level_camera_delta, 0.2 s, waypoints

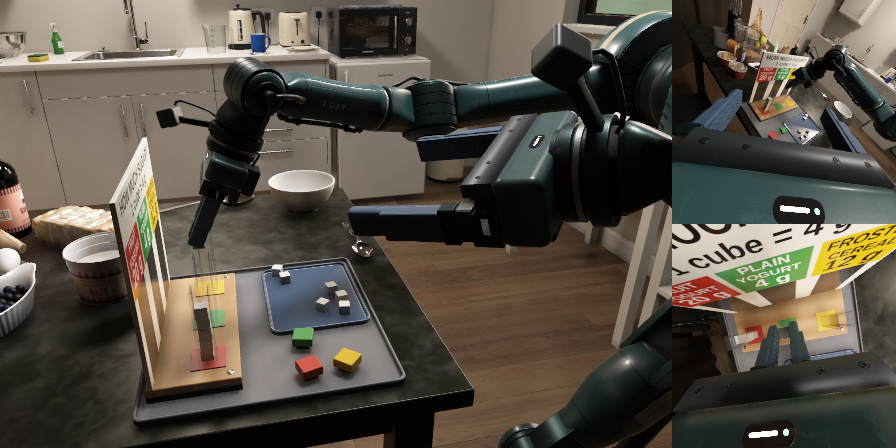R -189 292 636, -42 90 -9, -21 0 98, 15. L 51 137 393, -80 22 55, 52 -20 83, 110. Base. Camera 454, -1 40 91, 100 2 0

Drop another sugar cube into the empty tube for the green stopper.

R500505500500500500498
